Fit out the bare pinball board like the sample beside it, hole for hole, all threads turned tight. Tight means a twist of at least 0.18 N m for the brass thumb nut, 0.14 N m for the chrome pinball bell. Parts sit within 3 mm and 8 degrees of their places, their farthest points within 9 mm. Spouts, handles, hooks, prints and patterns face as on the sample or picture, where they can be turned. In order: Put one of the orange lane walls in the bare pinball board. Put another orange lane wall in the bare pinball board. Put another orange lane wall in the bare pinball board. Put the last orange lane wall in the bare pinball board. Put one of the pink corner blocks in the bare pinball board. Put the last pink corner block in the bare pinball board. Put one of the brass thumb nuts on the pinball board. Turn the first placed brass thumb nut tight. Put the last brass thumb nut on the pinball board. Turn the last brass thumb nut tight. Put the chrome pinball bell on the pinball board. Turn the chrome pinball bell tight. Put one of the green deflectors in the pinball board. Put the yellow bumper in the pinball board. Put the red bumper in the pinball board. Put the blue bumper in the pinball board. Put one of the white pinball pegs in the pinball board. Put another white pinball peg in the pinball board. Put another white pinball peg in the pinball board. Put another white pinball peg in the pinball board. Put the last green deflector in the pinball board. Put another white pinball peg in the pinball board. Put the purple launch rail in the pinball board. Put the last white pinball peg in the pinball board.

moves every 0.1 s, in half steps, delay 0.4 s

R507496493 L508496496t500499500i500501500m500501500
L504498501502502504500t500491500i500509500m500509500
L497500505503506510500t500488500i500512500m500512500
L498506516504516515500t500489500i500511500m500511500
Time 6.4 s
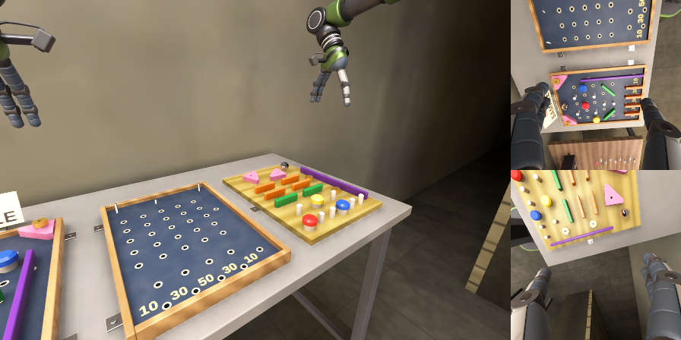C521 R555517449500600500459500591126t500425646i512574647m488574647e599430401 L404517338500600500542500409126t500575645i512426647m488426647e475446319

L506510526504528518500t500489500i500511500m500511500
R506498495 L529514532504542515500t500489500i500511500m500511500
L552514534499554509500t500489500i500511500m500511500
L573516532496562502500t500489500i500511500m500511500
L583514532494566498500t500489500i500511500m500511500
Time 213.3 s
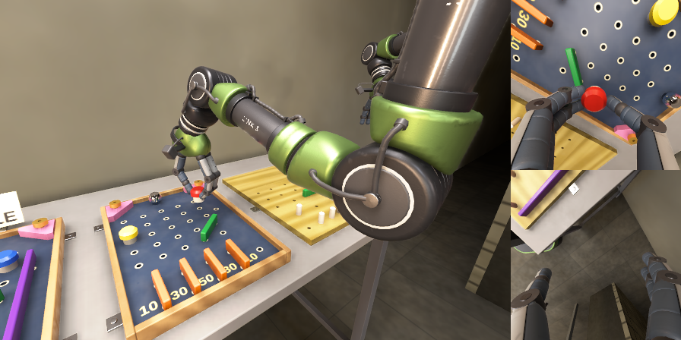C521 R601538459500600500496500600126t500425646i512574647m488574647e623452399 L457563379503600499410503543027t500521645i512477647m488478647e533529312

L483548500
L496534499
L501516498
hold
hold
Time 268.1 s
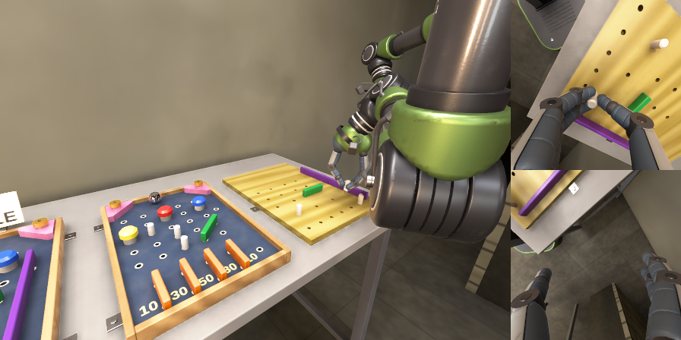C521 R601538459500600500496500600126t500425646i512574647m488574647e623452399 L553565396501600500410500543002t500509645i512491647m488489647e540529309

L371500502500500500500
L371498502500500500500
L371498502498500499500
L370498501
L370498501
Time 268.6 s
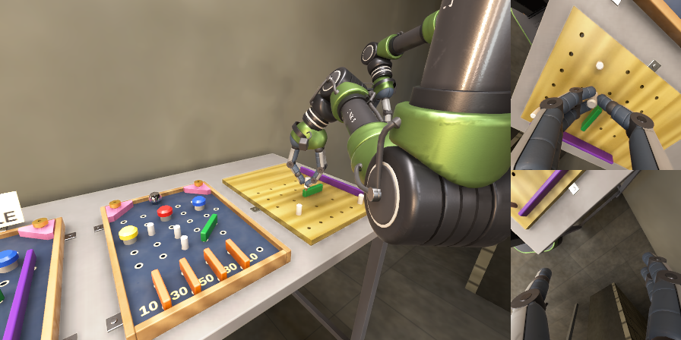C521 R601538459500600500496500600126t500425646i512574647m488574647e623452399 L528564396502600499410502543002t500509645i512491646m488489647e539529305

L372498500500500500500
L372498500
L372498500
L371498502500500500500
L372498500
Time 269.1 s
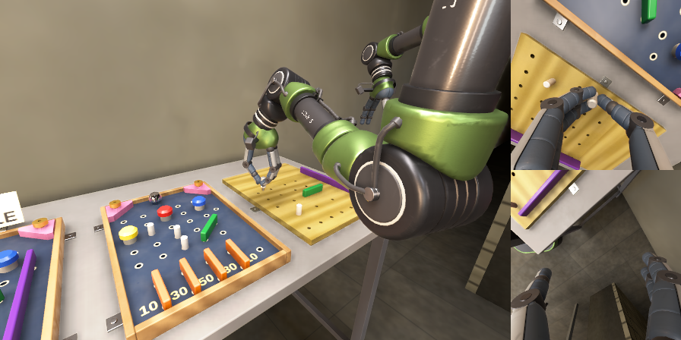C521 R601538459500600500496500600126t500425646i512574647m488574647e623452399 L496564396504600498410504543002t500509645i512492647m488489647e537529310

L372498500498498499500
L375500500
L384506501
L400518500
L430538499
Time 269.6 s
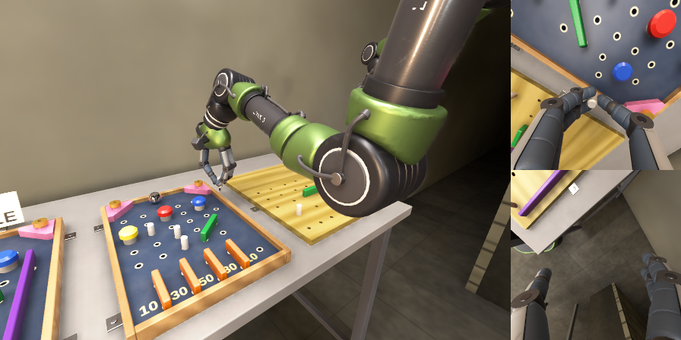C521 R601538459500600500496500600126t500425646i512574647m488574647e623452399 L467564397505600498410506543002t500509645i512492647m488489647e528527321

L458550497
L484546498
L496532499
L501516498500500500500t500494498i500503499m500507497
hold
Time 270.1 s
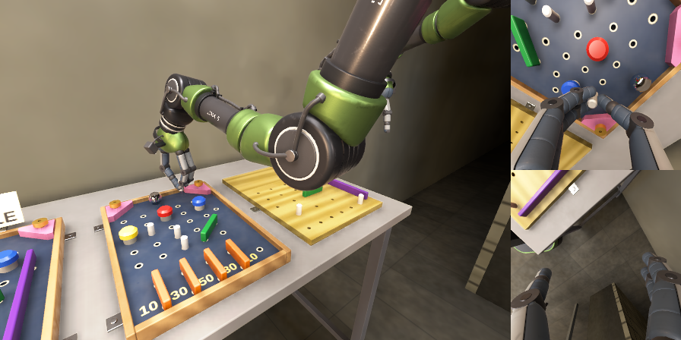C521 R600538459500600500496500600126t500425646i512574647m488574647e623452399 L442567397506600497410507542002t500509645i512492647m488489647e515523330

hold
hold
hold
hold
L504496498
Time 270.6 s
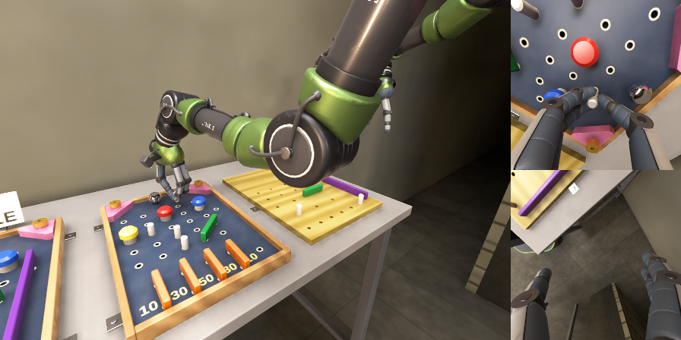C521 R601538459500600500496500600126t500425646i512574647m488574647e623452399 L440575397506600497410507542002t500510646i512492647m488489647e514522330

hold
L504496498
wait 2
L502500497502500501500
L502504497503500502500
L502506497505500503500
L502508497
L501508498
L503510500
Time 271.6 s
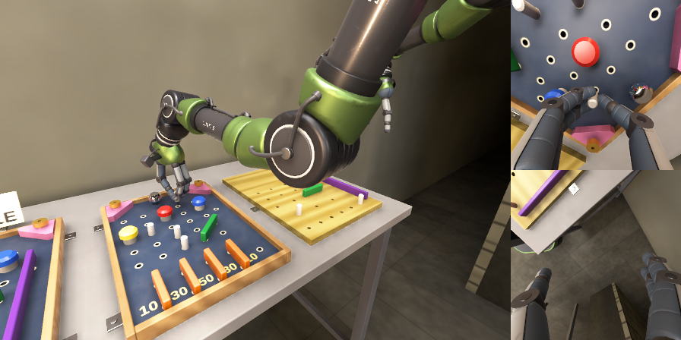C521 R601538459500600500496500600126t500425646i512574647m488574647e623452399 L440574397506600497410507542002t500510646i512492647m488489647e514522330

L503510500
L504510498
L502512497t500493497i500504498m500508496
L502514497t500492496i500505498m500509496
L502514497t500491496
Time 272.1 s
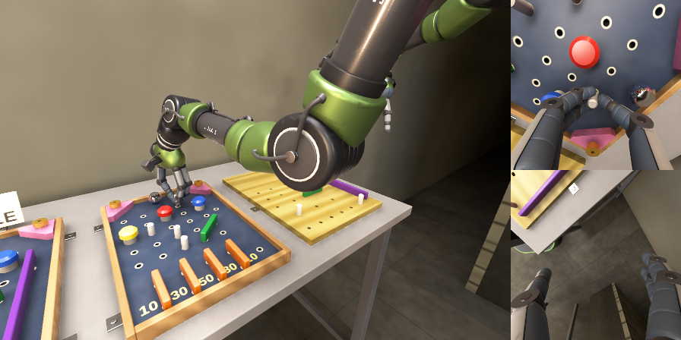C521 R601538459500600500496500600126t500425646i512574647m488574647e623452399 L440577397504600499410505542002t500510646i512492647m488490647e515523329

L502514497
L502516497t500492497
L502516497
L501498498
hold
